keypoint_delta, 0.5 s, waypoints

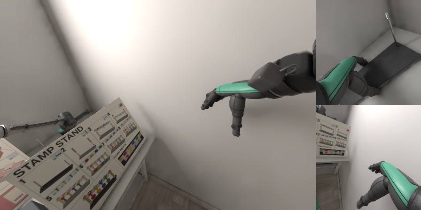R 178 220 238, -1 100 1, -36 -1 93, 96, tips 15 -12 123, 21 106 124, 4 106 125, -13 107 122, -28 104 102. L -519 550 440, 0 100 0, 88 0 -48, 84, tips 20 -3 125, 23 -103 124, 5 -102 125, -10 -43 56, -22 -42 51. Base. Head 9 31. Camera 564, -1 59 81, 100 1 0

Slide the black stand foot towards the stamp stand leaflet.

R501500500500500499500500499 L499499500508500507492501494t500501500i500498500m500499500r500500500l501501501 B500500500 E500500
